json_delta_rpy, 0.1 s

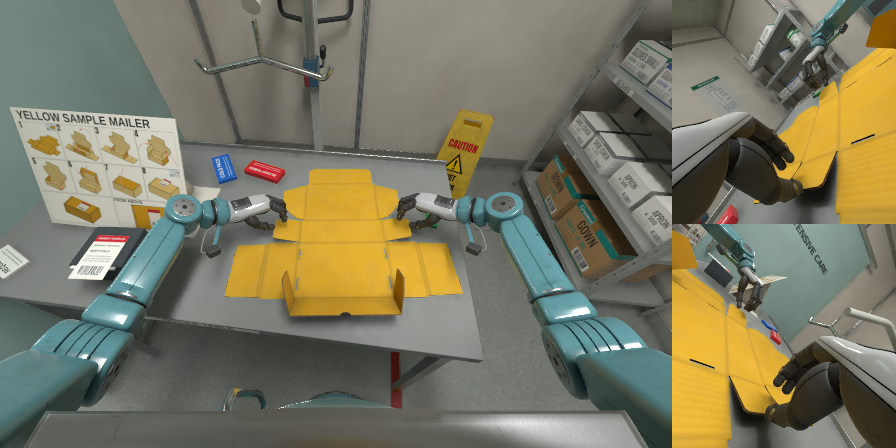R 553 -187 908, 25 39 -89, 46 76 46, 23, tips 12 25 125, 21 63 126, 4 63 125. L 547 153 908, 25 -39 -89, -46 76 -46, 23, tips 12 -25 125, 21 -63 125, 5 -63 126. Base. Head 0 52. Camera 114 0 1453, 61 0 -79, 0 -100 0

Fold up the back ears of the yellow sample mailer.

{"right": {"position": {"x": 0.2, "y": 4.9, "z": 7.8}, "grip": 0.06, "thumb": {"thumb_x": 0.6, "thumb_y": 1.8, "thumb_z": -0.2}}, "left": {"position": {"x": -0.2, "y": -4.7, "z": 7.7}, "grip": 0.06, "thumb": {"thumb_x": 0.5, "thumb_y": -1.1, "thumb_z": -0.3}}}
